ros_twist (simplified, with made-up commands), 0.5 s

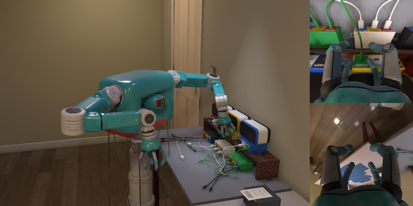R 347 -333 215, 16 2 -99, 62 78 12, 55, tips 0 -34 123, 34 0 123, 0 34 123, -34 0 123. L 386 359 140, 12 15 -98, -99 -7 -13, 57, tips 0 31 123, 31 0 123, 0 -39 123, -29 0 122. Base. Camera 1029 -1261 816, -56 78 -27, 81 58 -1

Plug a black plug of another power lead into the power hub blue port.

right_twist: {linear: {x: 0.000, y: 0.000, z: 0.000}, angular: {x: 0.00, y: 0.00, z: 0.00}}
right_gripper: {position: 0.055}
right_thumb: {thumb_x: 0.000, thumb_y: 0.000, thumb_z: 0.000}
right_index: {index_x: 0.000, index_y: 0.000, index_z: 0.000}
right_middle: {middle_x: 0.000, middle_y: 0.000, middle_z: 0.000}
right_ring: {ring_x: 0.000, ring_y: 0.000, ring_z: 0.000}
left_twist: {linear: {x: -0.101, y: -0.123, z: 0.011}, angular: {x: 0.00, y: 0.08, z: -0.41}}
left_gripper: {position: 0.049}
left_thumb: {thumb_x: 0.000, thumb_y: 0.000, thumb_z: 0.000}
left_index: {index_x: 0.000, index_y: 0.000, index_z: 0.000}
left_middle: {middle_x: 0.000, middle_y: 0.018, middle_z: 0.001}
left_ring: {ring_x: 0.025, ring_y: 0.000, ring_z: 0.000}
cmd_vel: {linear: {x: 0.000, y: 0.000}, angular: {z: 0.000}}
